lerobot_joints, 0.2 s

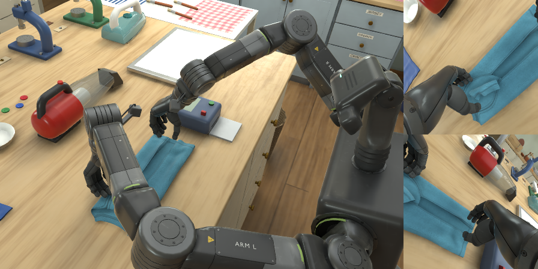R joints 138 16 -121 89 -80 60 -114, 570 -36 947, -14 -1 -99, 99 5 -15, 32, tips 15 23 124, 21 71 126, 4 70 125, -12 71 122, -28 73 109. L joints 115 30 -95 69 98 -93 30, 580 184 926, -53 8 -85, -84 12 53, 61, tips 15 -9 124, 21 -84 126, 4 -84 125, -13 -85 122, -28 -87 109. Torso joints 170. Camera 185 659 1649, 28 -70 -66, -90 -43 7
{"right_j1.pos": 137.8, "right_j2.pos": 16.1, "right_j3.pos": -121.1, "right_j4.pos": 89.5, "right_j5.pos": -79.9, "right_j6.pos": 60.4, "right_j7.pos": -114.0, "right_grip.pos": 33, "right_thumb_x.pos": 15.4, "right_thumb_y.pos": 23.4, "right_thumb_z.pos": 124.3, "right_index_x.pos": 20.9, "right_index_y.pos": 70.6, "right_index_z.pos": 125.5, "right_middle_x.pos": 3.8, "right_middle_y.pos": 70.3, "right_middle_z.pos": 125.3, "right_ring_x.pos": -12.4, "right_ring_y.pos": 71.2, "right_ring_z.pos": 121.9, "right_little_x.pos": -27.5, "right_little_y.pos": 73.2, "right_little_z.pos": 109.1, "left_j1.pos": 114.8, "left_j2.pos": 29.7, "left_j3.pos": -94.8, "left_j4.pos": 68.5, "left_j5.pos": 97.9, "left_j6.pos": -92.6, "left_j7.pos": 30.3, "left_grip.pos": 63, "left_thumb_x.pos": 14.8, "left_thumb_y.pos": -8.8, "left_thumb_z.pos": 124.5, "left_index_x.pos": 20.9, "left_index_y.pos": -84.4, "left_index_z.pos": 125.6, "left_middle_x.pos": 3.6, "left_middle_y.pos": -84.4, "left_middle_z.pos": 125.3, "left_ring_x.pos": -12.5, "left_ring_y.pos": -84.6, "left_ring_z.pos": 121.5, "left_little_x.pos": -27.8, "left_little_y.pos": -86.7, "left_little_z.pos": 108.9, "t1.pos": 169.7}

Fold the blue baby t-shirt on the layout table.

{"right_j1.pos": 137.8, "right_j2.pos": 16.1, "right_j3.pos": -121.1, "right_j4.pos": 89.5, "right_j5.pos": -79.9, "right_j6.pos": 60.4, "right_j7.pos": -114.0, "right_grip.pos": 34, "right_thumb_x.pos": 15.3, "right_thumb_y.pos": 23.6, "right_thumb_z.pos": 124.3, "right_index_x.pos": 20.9, "right_index_y.pos": 70.6, "right_index_z.pos": 125.5, "right_middle_x.pos": 3.7, "right_middle_y.pos": 69.7, "right_middle_z.pos": 125.8, "right_ring_x.pos": -12.4, "right_ring_y.pos": 71.3, "right_ring_z.pos": 121.9, "right_little_x.pos": -27.5, "right_little_y.pos": 73.3, "right_little_z.pos": 109.0, "left_j1.pos": 115.3, "left_j2.pos": 32.3, "left_j3.pos": -94.4, "left_j4.pos": 73.7, "left_j5.pos": 95.1, "left_j6.pos": -88.8, "left_j7.pos": 33.9, "left_grip.pos": 63, "left_thumb_x.pos": 15.0, "left_thumb_y.pos": -8.1, "left_thumb_z.pos": 124.3, "left_index_x.pos": 21.2, "left_index_y.pos": -84.6, "left_index_z.pos": 125.6, "left_middle_x.pos": 3.7, "left_middle_y.pos": -84.5, "left_middle_z.pos": 125.3, "left_ring_x.pos": -12.6, "left_ring_y.pos": -84.4, "left_ring_z.pos": 121.7, "left_little_x.pos": -27.7, "left_little_y.pos": -86.9, "left_little_z.pos": 108.9, "t1.pos": 169.7}
